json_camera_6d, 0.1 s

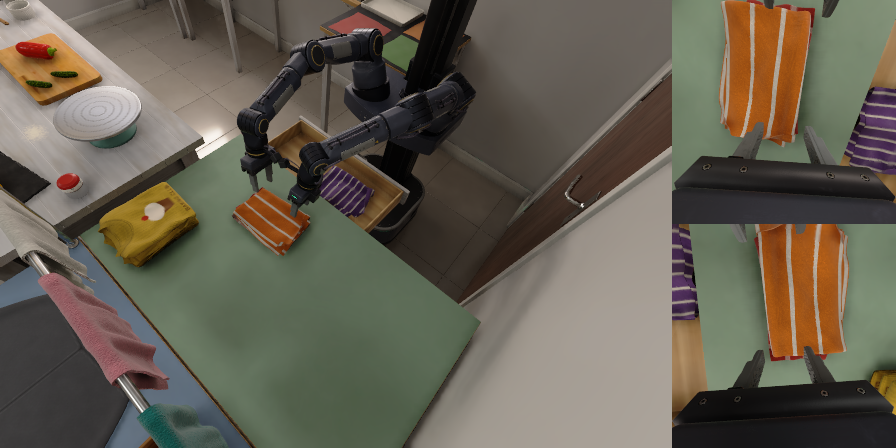R -247 -138 1075, -5 68 73, -56 59 -58, 56. L -117 -55 1037, -27 54 80, 53 -61 59, 57. Base. Camera 1747, 7 -51 -86
{"right": {"position": [-0.247, -0.138, 1.075], "rotation": [0.824, 0.440, -0.357, -0.565, 0.587, -0.580], "gripper": 0.056}, "left": {"position": [-0.117, -0.055, 1.037], "rotation": [-0.803, -0.584, 0.124, 0.533, -0.609, 0.587], "gripper": 0.057}, "base": [0.000, 0.000, 0.000]}

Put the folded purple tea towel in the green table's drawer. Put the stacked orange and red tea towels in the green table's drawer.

{"right": {"position": [-0.246, -0.138, 1.075], "rotation": [0.824, 0.440, -0.356, -0.565, 0.587, -0.580], "gripper": 0.059}, "left": {"position": [-0.117, -0.055, 1.036], "rotation": [-0.802, -0.584, 0.121, 0.531, -0.606, 0.592], "gripper": 0.057}, "base": [0.000, 0.000, 0.000]}
